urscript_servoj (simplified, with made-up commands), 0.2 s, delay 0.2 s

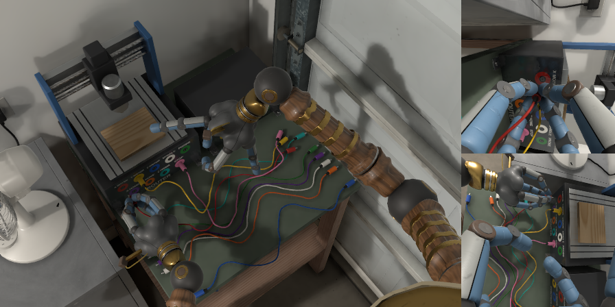R joints 41 48 -53 98 65 -93 74, 775 -147 1113, 24 53 -81, 80 -58 -15, 32, tips 0 -26 163, 146 0 157, 0 26 163, -146 0 158. L joints 34 25 -78 83 -51 -43 -55, 860 45 919, 98 -1 -20, 14 70 70, 8, tips 0 13 179, 14 0 179, 0 -14 179, -13 0 179. Torso joints 449. Base. Camera 156 168 2301, 42 -27 -87, -58 -82 -3
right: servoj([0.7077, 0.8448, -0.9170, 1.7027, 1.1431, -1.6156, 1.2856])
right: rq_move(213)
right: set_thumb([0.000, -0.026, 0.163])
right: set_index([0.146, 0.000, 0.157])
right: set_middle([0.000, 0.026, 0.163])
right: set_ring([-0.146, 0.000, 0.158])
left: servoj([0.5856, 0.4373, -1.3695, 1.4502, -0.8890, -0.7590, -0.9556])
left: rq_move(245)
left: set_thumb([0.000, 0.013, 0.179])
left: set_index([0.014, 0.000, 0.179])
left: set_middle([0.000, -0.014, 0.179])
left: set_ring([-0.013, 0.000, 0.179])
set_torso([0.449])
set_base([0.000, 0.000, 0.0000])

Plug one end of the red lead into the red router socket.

right: servoj([0.7073, 0.8450, -0.9169, 1.7018, 1.1432, -1.6153, 1.2852])
right: set_thumb([0.000, -0.025, 0.163])
right: set_index([0.147, 0.000, 0.156])
left: servoj([0.5231, 0.4839, -1.3304, 1.3893, -0.8729, -0.7531, -0.9187])
left: rq_move(255)
left: set_thumb([0.000, -0.009, 0.164])
left: set_index([-0.019, 0.000, 0.156])
left: set_middle([0.000, 0.016, 0.157])
left: set_ring([0.020, 0.000, 0.155])
set_base([0.000, 0.000, 0.0003])
